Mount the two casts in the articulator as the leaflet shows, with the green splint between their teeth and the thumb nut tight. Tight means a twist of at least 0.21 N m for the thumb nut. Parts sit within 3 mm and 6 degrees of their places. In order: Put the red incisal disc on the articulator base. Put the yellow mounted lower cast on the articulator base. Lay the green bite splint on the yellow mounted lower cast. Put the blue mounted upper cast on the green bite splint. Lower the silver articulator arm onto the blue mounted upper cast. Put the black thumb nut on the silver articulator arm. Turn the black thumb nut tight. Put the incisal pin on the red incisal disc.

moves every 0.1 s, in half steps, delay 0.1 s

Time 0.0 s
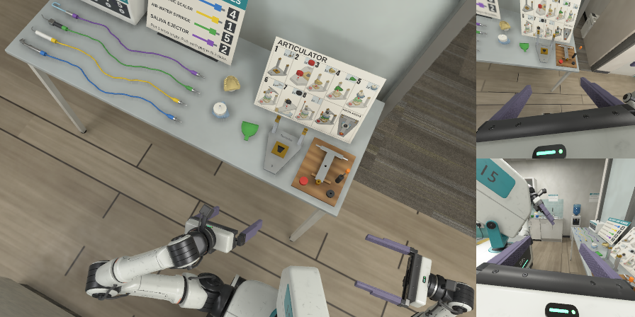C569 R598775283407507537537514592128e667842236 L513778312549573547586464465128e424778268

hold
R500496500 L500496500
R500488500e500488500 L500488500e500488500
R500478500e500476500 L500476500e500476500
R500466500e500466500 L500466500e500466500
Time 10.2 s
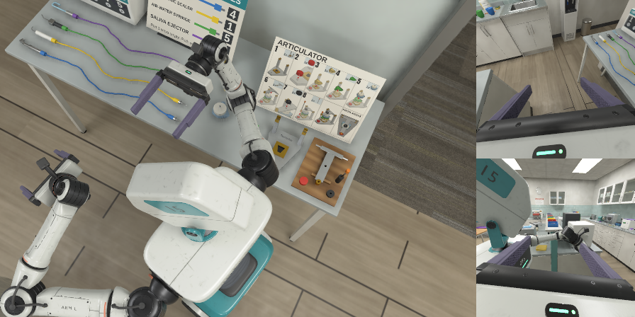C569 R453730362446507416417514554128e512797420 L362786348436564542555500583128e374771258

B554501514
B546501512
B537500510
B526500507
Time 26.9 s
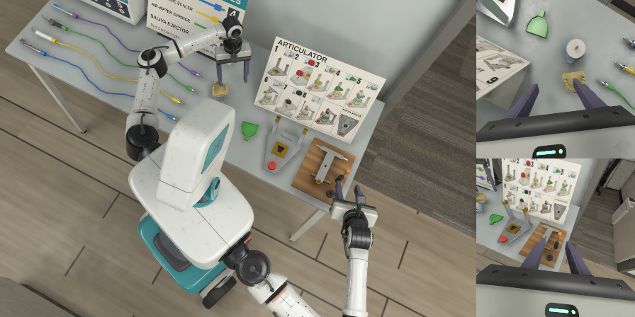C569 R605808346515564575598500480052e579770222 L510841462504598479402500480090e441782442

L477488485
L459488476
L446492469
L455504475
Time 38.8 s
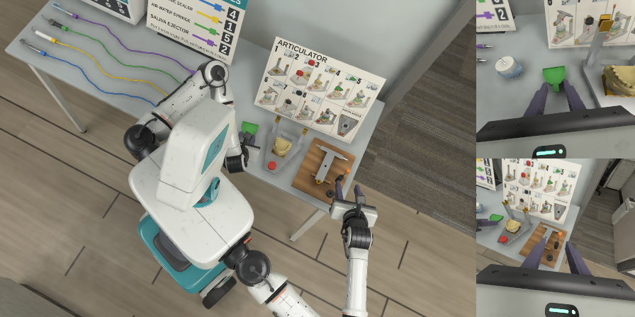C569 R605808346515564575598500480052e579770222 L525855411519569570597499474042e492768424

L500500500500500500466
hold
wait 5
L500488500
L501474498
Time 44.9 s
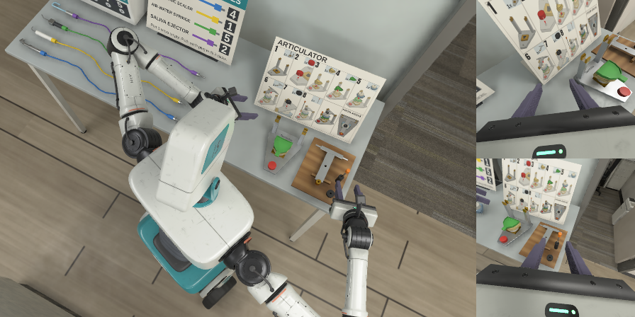C569 R605808346515564575598500480052e579770222 L525831431564570532545500411072e423753438

L424504527502518501500e351600430
L424502512500520500500e369614410
L423502502500522500500e391600397
L425508502502524501500e419560403
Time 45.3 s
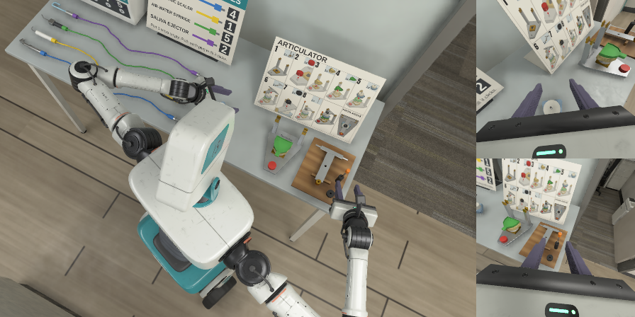C569 R604808346515564575598500480052e579770222 L508831435569569522531499405072e390775423

L429516508501526502500e443522422
L454520510502520501500e470496457
L484524506e492492490
L501520502e503498505
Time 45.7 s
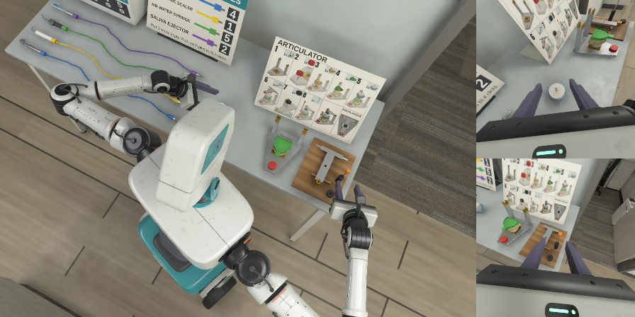C569 R604808346515564575598500480052e579770222 L496835436572569511516500401072e377782406

L504510501
hold
hold
L502514501499500502500e507486512
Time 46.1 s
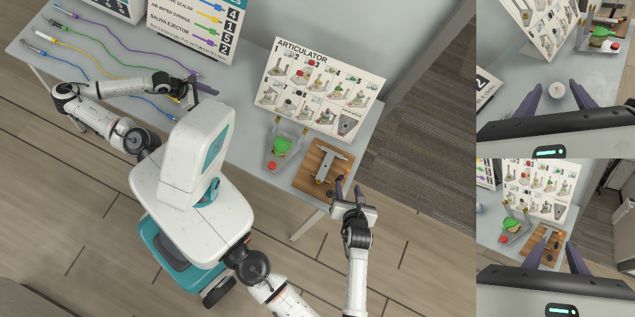C569 R605808346515564575598500480052e579770222 L496837437571569512516500401072e377782407

L506528502e513476522
L512540503e521476531
L513546504499500502500e523478535
L510540503e523482531
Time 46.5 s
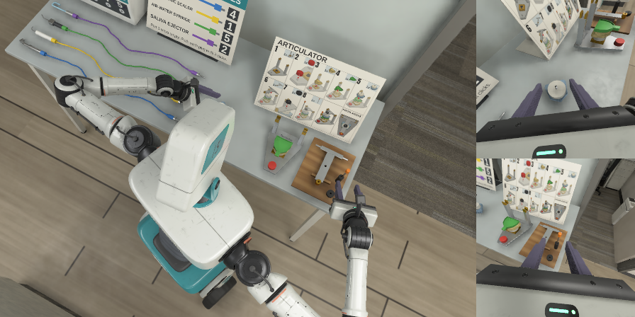C569 R605808346515564575598500480052e579770222 L498844437571570511516500401072e379778411

L508528502
L504514499
hold
hold
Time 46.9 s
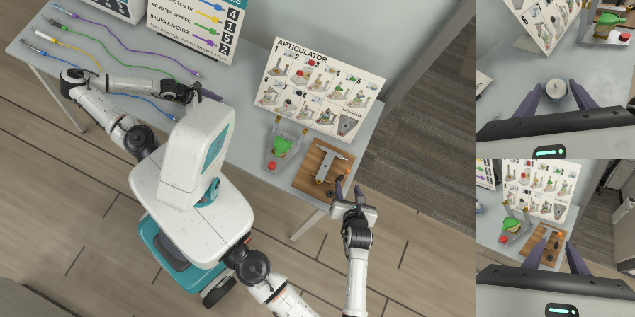C569 R605808346515564575598500480052e579770222 L500849437570570511516500401072e383775416

L500500500500500500460
L500500500500500500460
L500500500500500500460
L500500500500500500460
L500500500500500500460
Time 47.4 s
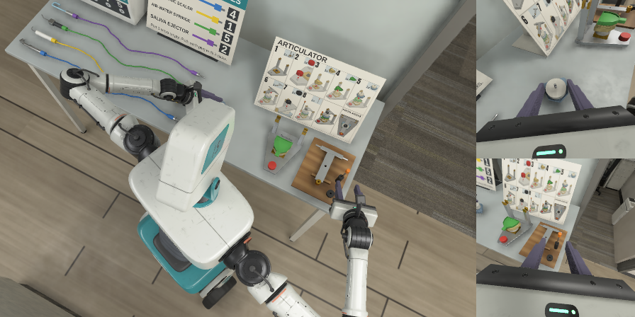C569 R605808346515564575598500480052e579770222 L500849437570570511516500401051e383775416

L500500500500500500490
L500500500500500500490
L500500500500500500490
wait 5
L500488500
L501472498
L507448491501498498500
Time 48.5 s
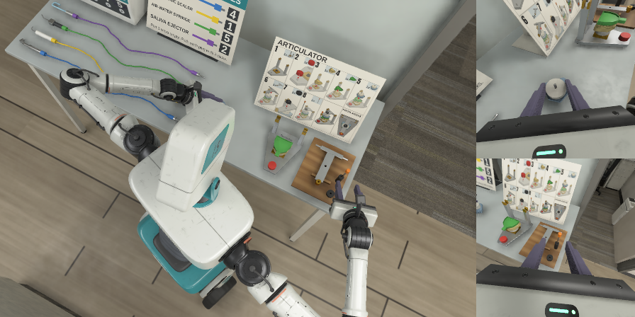C569 R605808346515564575598500480052e579770222 L500848437570570511516500401051e383775416

L513432483500494500500
L528424483500488500500
L544422489501486498500
L561424496501484498500
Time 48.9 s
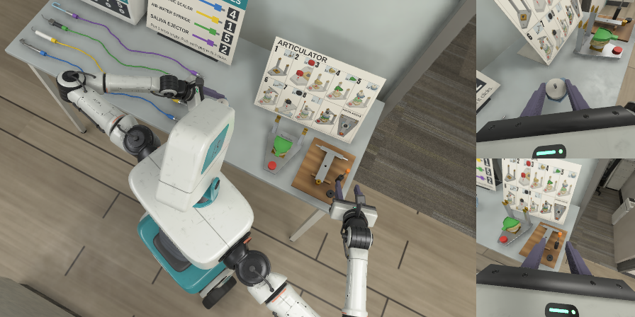C569 R604808346516564575598500480052e579770222 L503834434569571515521500402051e382775415

L571430499500484500500
L575438490500482500500
L577448476501482498500e604444566
L578458459501482498500e623440559
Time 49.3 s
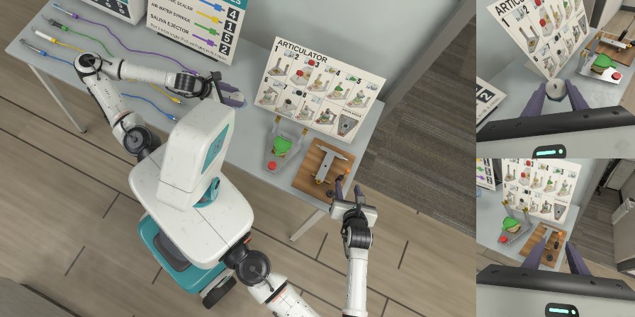C569 R605808346516564575598500480052e579770222 L517819433567571524533500406051e398769429

L573466447500482500500e634442547
L566480433498482499500e645448532
L557490422499480498500e656452514
L542498414499478498500e663460495
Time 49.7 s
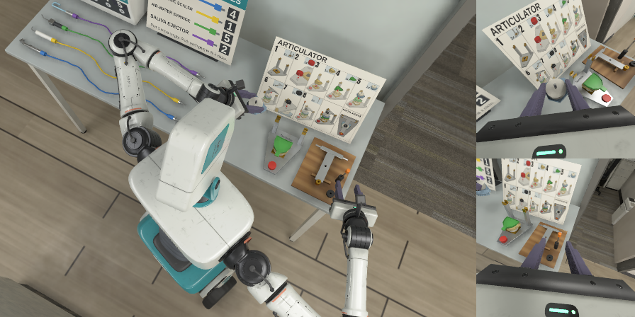C569 R605808346516564575598500480052e579770222 L533812422563571533546501411051e428756440

L529506410498474499500e668468478
L522516421500472500500e665480458
L526524437500470500500e652496444
L550532460498470499500e627512444
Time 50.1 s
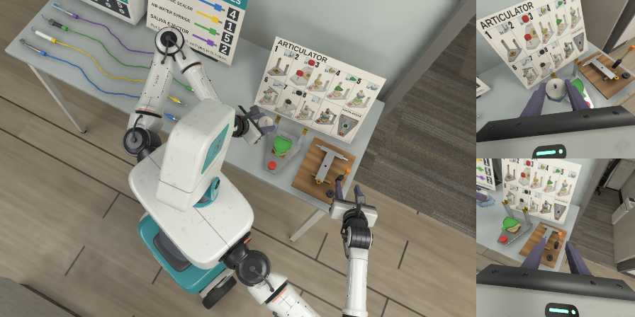C569 R605808346516564575598500480052e579770222 L541813404555570545563500422051e465748435

R500498500500498500500 L572538480498474499500
L573544491501478498500
L560544494501484498500
L534536497501492498500
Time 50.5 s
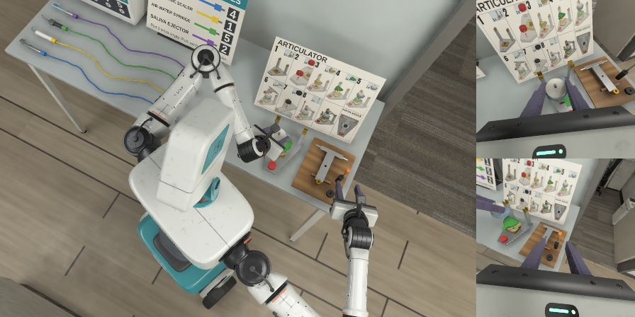C569 R605808346515564575598500481052e579770222 L554821398545570556578500437051e489753423

L510526501
L501514502
L499508502
hold
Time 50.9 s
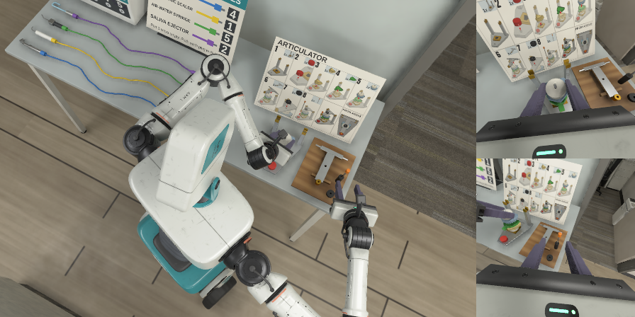C569 R605808346515564575598500481052e579770222 L559828397543570557580500440051e494758421

L500500500499498502500
hold
L500498500500500500500
hold
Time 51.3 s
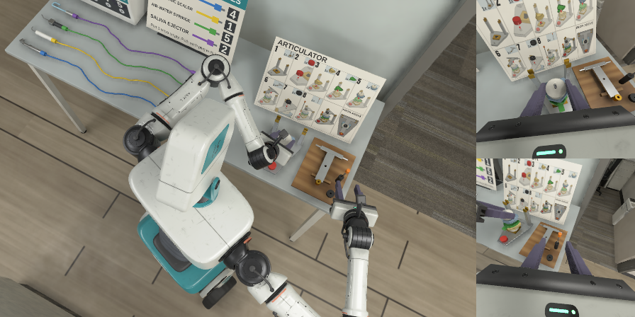C569 R605808346515564575598500481052e579770222 L559828397542570557581500441051e494758420

hold
L498504499
L498508499502500499500
L498508499
